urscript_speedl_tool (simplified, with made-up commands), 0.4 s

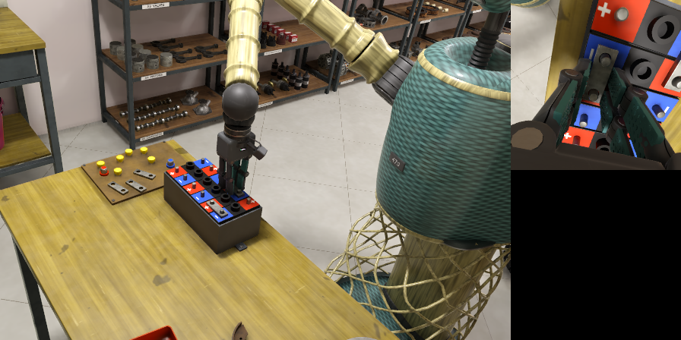R 18 724 977, 0 100 0, -77 0 -63, 23. Base. Camera 835, 6 57 82, 99 -11 0

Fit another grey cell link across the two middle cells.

speedl(in_tool([-0.084, 0.055, -0.115, -0.01, 0.00, -0.09]), a=5)
rq_move(202)
set_base([0.000, 0.000, 0.000])
